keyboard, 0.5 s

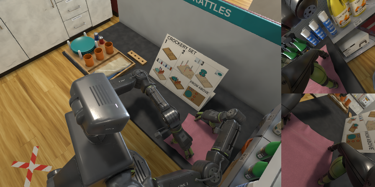R 364 933 426, 6 100 -7, -67 9 74, 96, tips 15 -12 123, 23 105 125, 6 107 125, -10 40 66, -21 39 60. L 206 937 291, 4 100 -5, -68 7 73, 92, tips 16 6 124, 24 -101 125, 6 -101 125, -10 -40 66, -21 -39 60. Base. Camera 1753, 0 82 57, 100 0 0

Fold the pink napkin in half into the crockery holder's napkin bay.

R> d1 r11 middle 0 0 -1 L> r11 w1 x1 thumb 2 3 0
